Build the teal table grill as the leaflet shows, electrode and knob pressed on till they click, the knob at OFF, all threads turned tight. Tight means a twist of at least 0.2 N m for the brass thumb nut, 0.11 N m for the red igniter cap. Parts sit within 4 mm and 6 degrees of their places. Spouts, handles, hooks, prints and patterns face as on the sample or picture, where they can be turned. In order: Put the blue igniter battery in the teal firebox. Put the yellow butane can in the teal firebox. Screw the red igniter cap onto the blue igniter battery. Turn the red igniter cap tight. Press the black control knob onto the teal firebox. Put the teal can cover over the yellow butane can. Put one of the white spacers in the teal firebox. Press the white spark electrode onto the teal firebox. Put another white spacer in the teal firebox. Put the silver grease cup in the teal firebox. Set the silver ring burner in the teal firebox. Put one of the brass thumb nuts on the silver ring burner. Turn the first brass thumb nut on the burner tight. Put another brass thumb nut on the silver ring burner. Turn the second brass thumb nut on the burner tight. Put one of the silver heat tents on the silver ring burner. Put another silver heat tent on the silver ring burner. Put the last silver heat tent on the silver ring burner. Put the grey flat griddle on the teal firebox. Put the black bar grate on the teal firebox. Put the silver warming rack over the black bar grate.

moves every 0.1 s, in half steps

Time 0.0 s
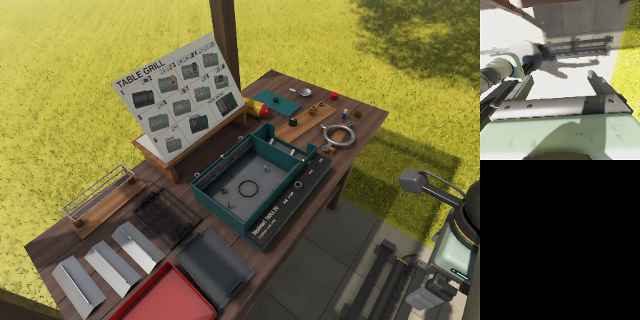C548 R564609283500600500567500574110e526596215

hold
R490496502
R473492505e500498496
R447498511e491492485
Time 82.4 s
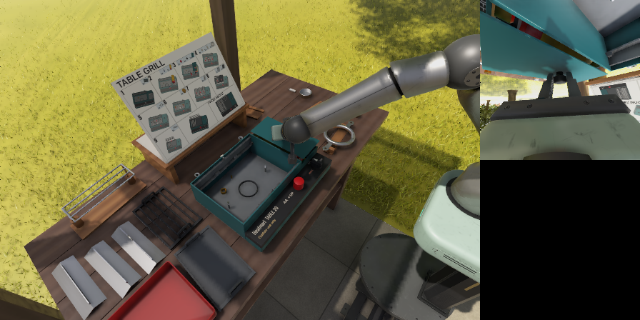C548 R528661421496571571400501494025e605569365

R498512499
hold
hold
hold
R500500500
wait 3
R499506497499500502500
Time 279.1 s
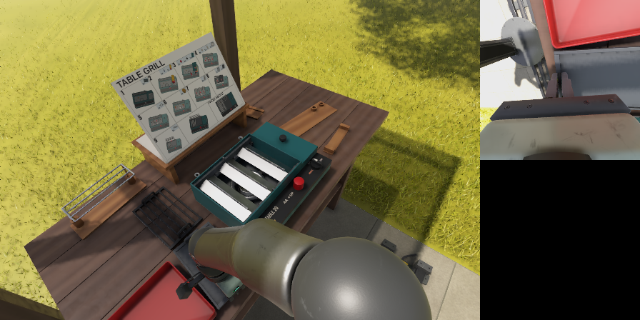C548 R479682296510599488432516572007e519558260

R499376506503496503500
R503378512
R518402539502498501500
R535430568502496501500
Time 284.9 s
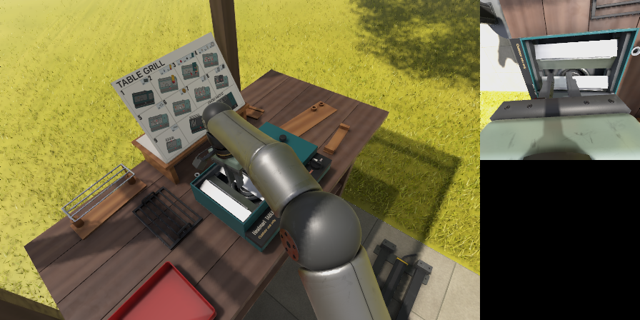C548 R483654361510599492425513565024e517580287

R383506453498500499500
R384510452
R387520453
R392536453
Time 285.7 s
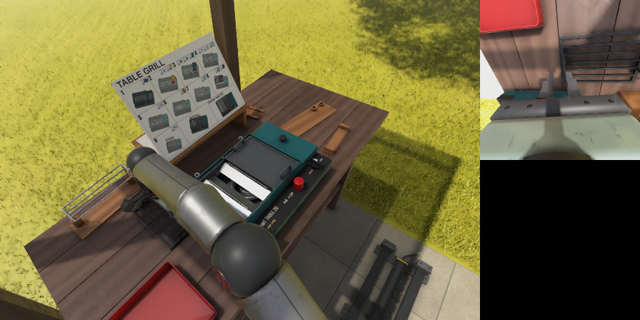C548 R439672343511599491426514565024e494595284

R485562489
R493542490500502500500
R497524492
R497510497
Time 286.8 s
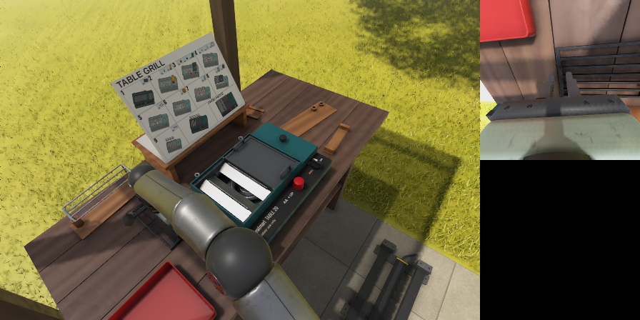C548 R437682341511599491426514566024e491598285

R503526499
R503532497
R502532496
R501528498
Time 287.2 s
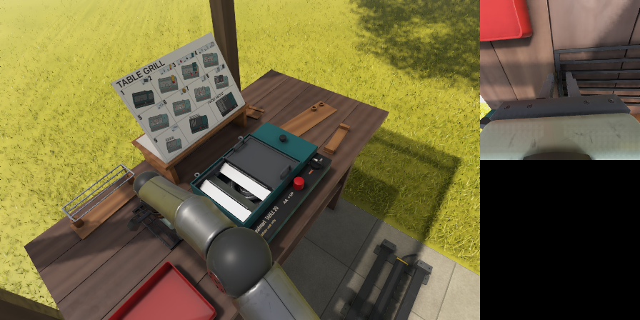C548 R437689341510599491425514565024e491600286

R503520499
R503510499
hold
hold
R500500500500500500476
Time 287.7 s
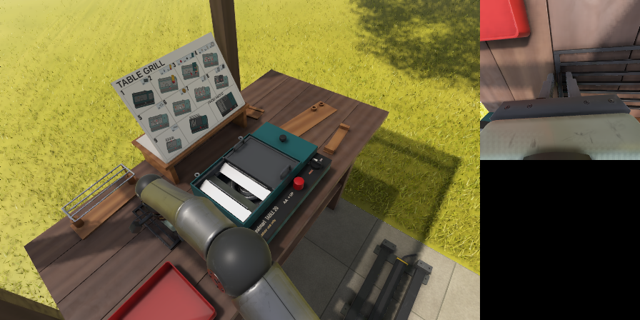C548 R438691341510599491425514565024e491601286

hold
hold
hold
hold
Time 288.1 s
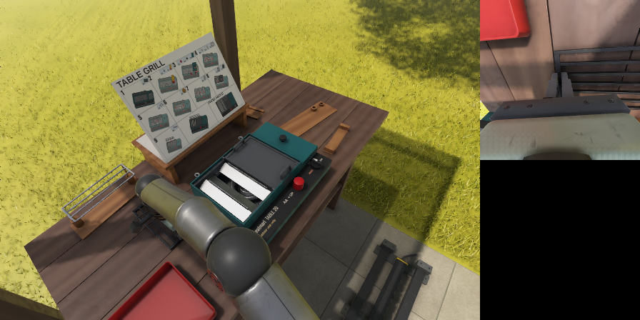C548 R438691341510599490425514565007e491601286

hold
R500482500
R500458500
R497426501
R497402501
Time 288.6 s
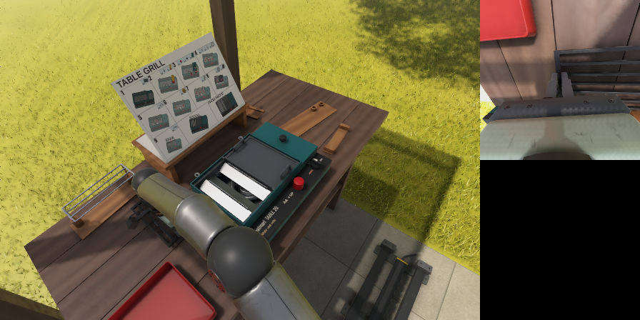C548 R438683340511599489426515565007e492598285

R497384503
R499374502
R499370502
R499370502
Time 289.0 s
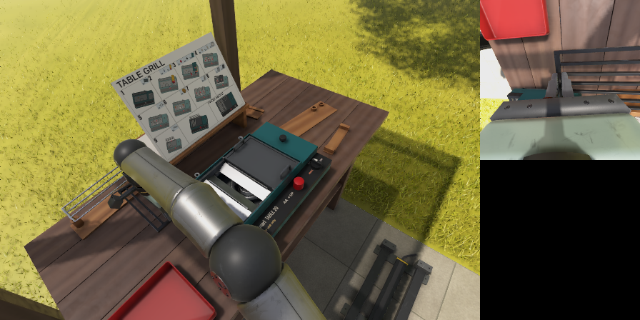C548 R438656340511599490426515565007e494591282

R501380503
R508394501
R527422503
R551454508
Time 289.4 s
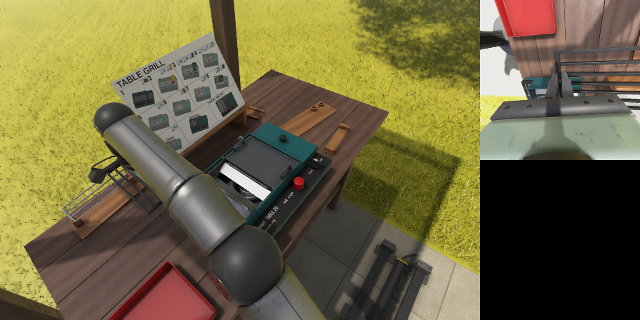C548 R440634340511599490425515565007e495588281

R579492514504502502500
R599522514
R612538514
R616542515
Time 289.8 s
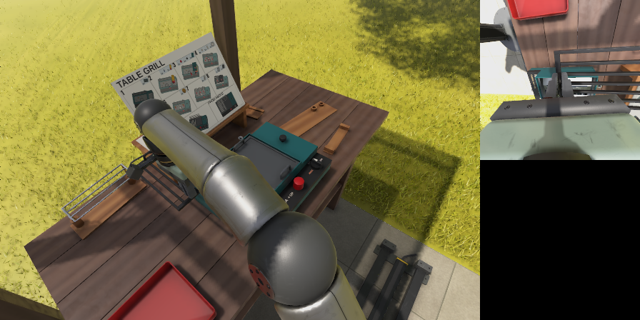C548 R461637343510599490426514566007e510573277

R618542516
R616542515e551464484
R606544513
R589544512
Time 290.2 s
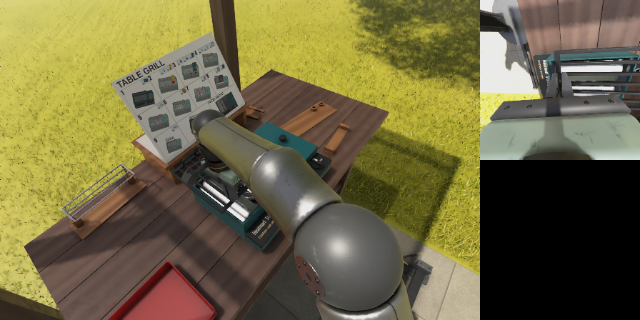C548 R486648345510599490426514566007e522566274

R564544509
R539542507
R516534503
R505522502
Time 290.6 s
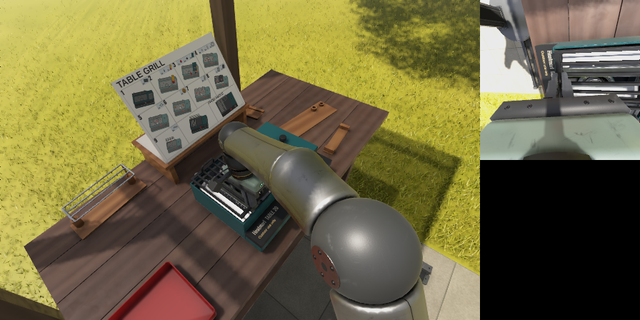C548 R496657346511599490426514566007e525566276

R500510500
hold
hold
R499496502503500503500
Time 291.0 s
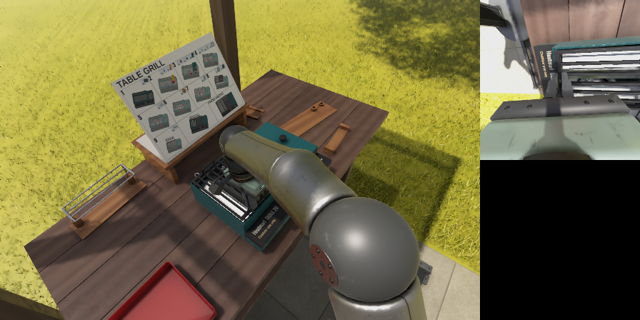C548 R496659346511599490426514566007e525566276

hold
R499498502504500502500
hold
R500496500
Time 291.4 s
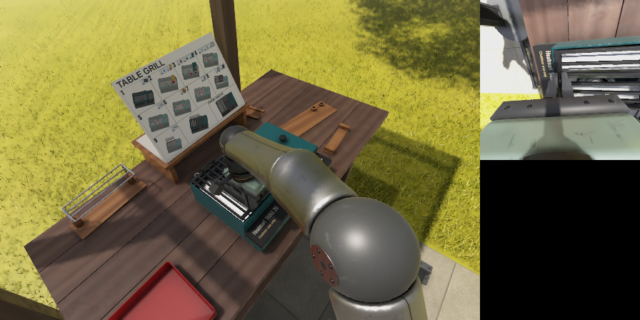C548 R496659346510599491426514566007e525566276

hold
hold
hold
R501508503503500503500
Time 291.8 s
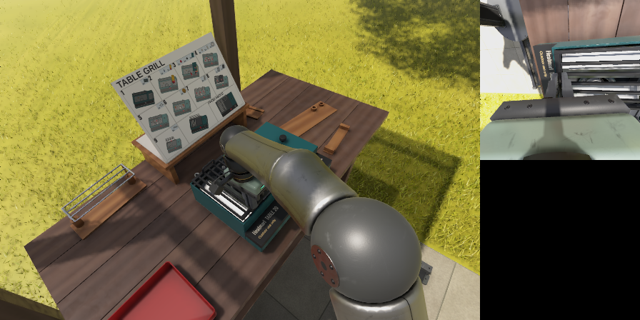C548 R496659346510599491426513566007e525566276

R501518503
R502520501501500503500
R500516500
R499512502
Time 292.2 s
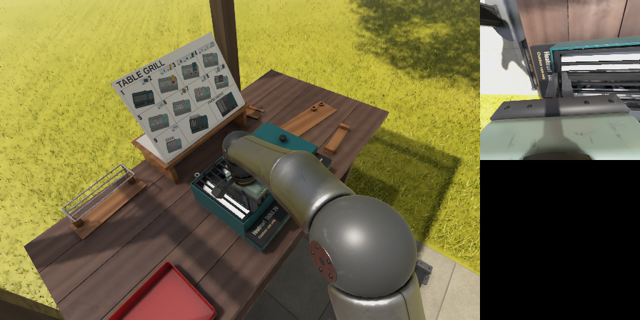C548 R497664347509599491426513566007e525567277

R499508502
R499504502
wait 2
R500498500
hold
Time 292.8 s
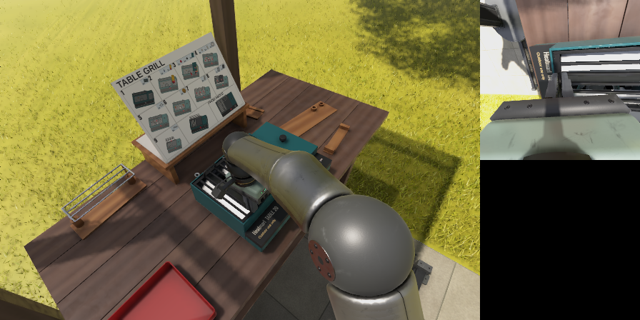C548 R497664347509599491426513566007e525567277

hold
hold
R499500502500500500511
hold
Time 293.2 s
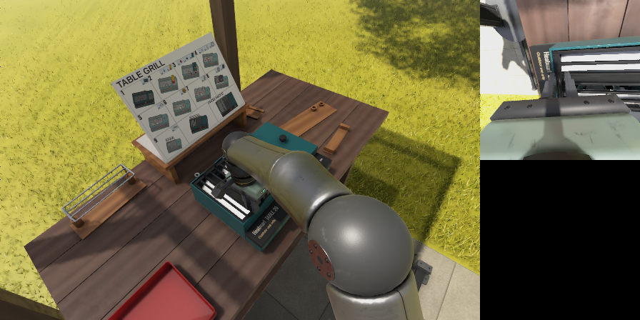C548 R497664347510599490426514566018e525568278

hold
hold
R500494500
R497480501
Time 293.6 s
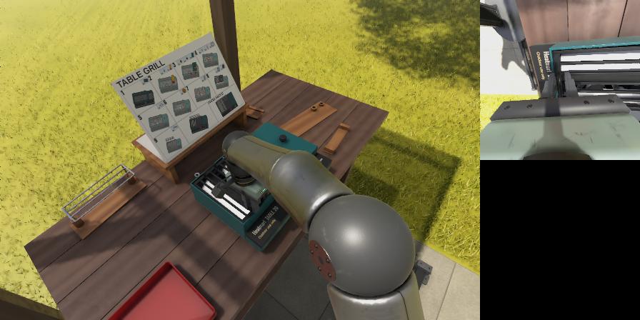C548 R497663347509599491426513566018e525567277

R492466503
R483460503500506500500
R472464503497520497500
R453476501493540490500
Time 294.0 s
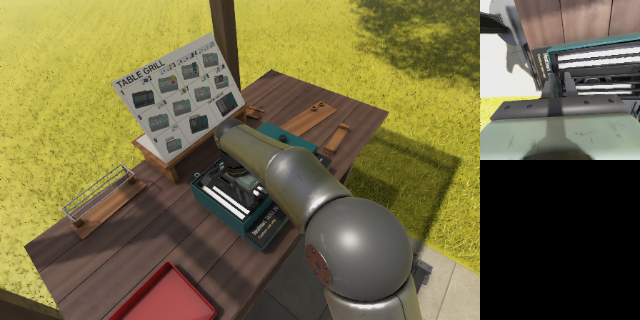C548 R492655348510599489434515573018e524567277

R435488499491558487500
R422494498489570486500
R418498496485576489500
R416502497483578490500
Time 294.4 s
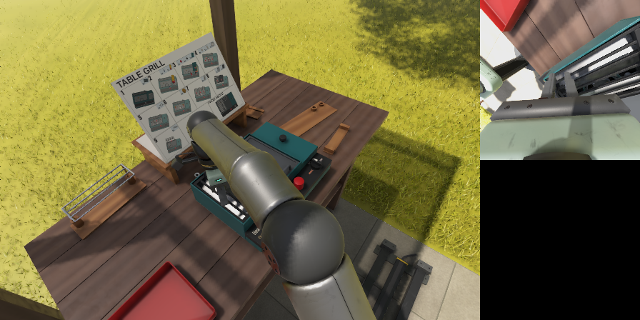C548 R475654347509596473482528594018e513578283

R418502498482580492495
R416502497482580496500
R414502496480578500500
R413504498479578502500
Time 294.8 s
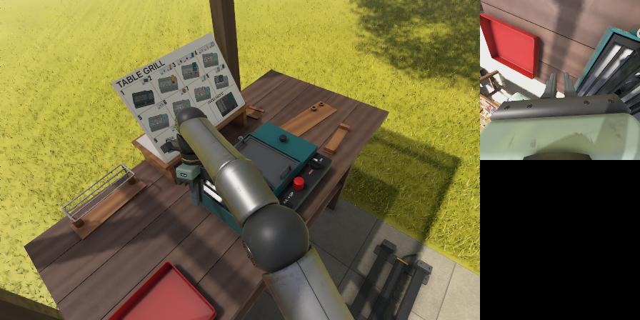C548 R456654347490591459538541583013e505593291

R412504500480578504500
R410502501481580507500
R408502504484580510500
R406502508485578513500
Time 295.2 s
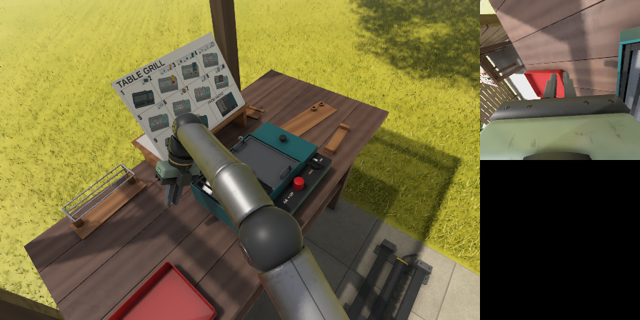C548 R436655348461584462573553542013e504597293

R404500509487578514500
R403502511490580517500
R399502514494582519500
R396502516496580518500
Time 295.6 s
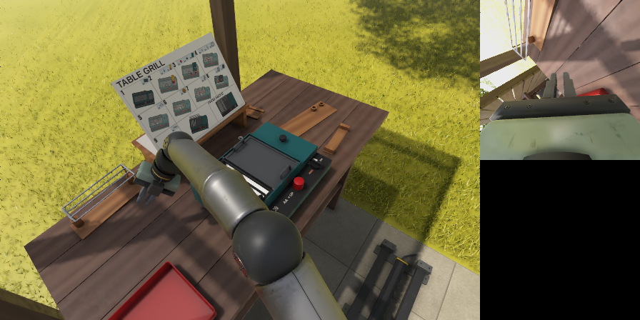C548 R414655351435575487576565492013e502590287

R393506517498578519500
R392508519502576519500
R399510520504566515500
R412518515504542511500
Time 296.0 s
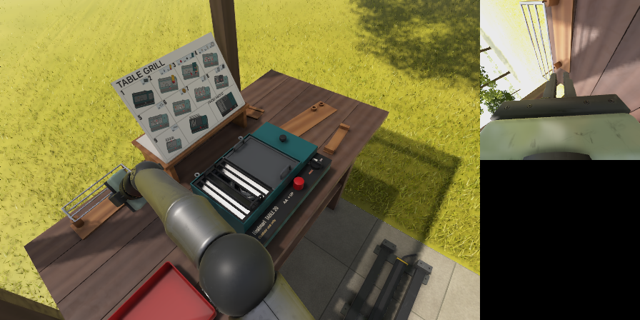C548 R391657355429566522554573458013e491589278

R432520513504518506500
R457520511504506502500
R477516507
R490506502
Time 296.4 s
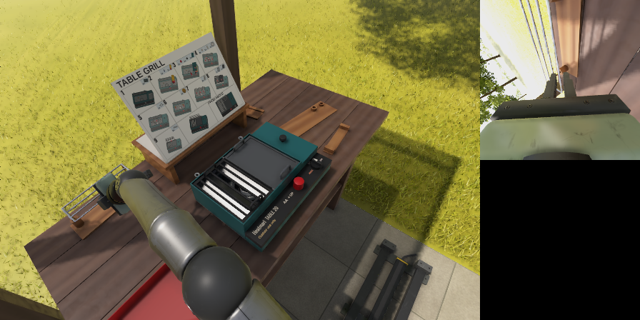C548 R383661357429565526551574456013e484598277

R497502501
hold
hold
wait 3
R493506506501500498497
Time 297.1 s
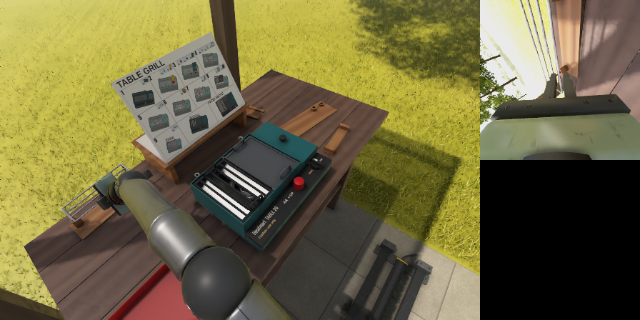C548 R383661357429565527551574457013e483599277

R487512509
R483516512501500498500
R483514512501500498500
R484514510502500496500
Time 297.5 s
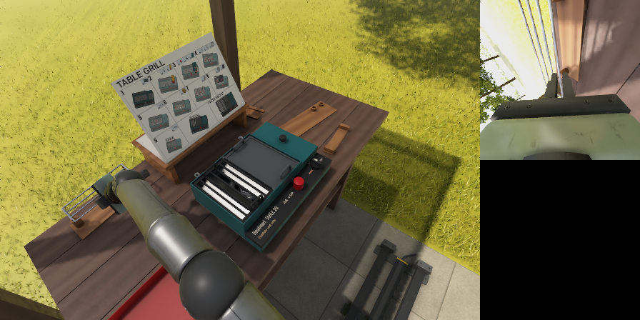C548 R380664360430566527553573457009e480606279

R488512508
R494504504
hold
hold
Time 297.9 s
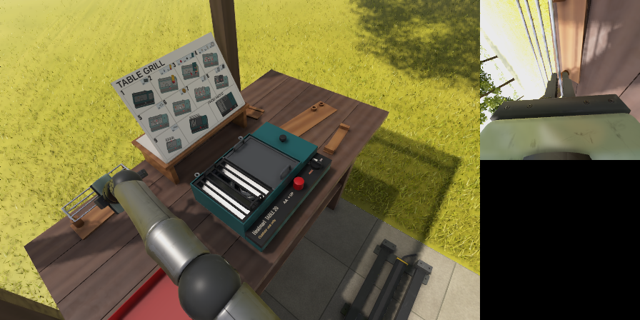C548 R378665361431567527554573457009e479610279

R500500500
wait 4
R498502499500498500500
R496504498
R493508501
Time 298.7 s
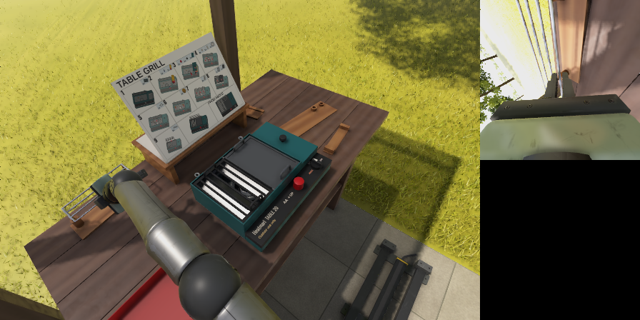C548 R378666361430567527554573458009e479611280

R490510502
R489514504
R487512505
R487512505
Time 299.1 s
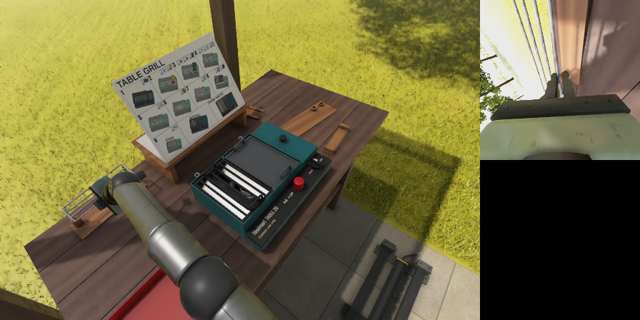C548 R375668362431567527554573458009e478617281

R489510504501500503500
R489506504504500506500
R491504505507500510500
R493502506508500510500
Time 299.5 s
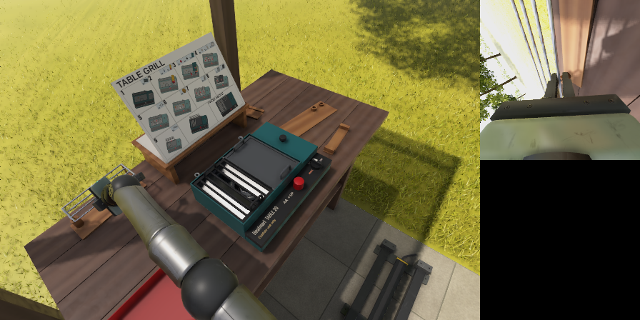C548 R373670363428563528551576460009e477620281

R497498503508500510503
R497498501508500510503
R499496502508500510495
R500496500506500507500
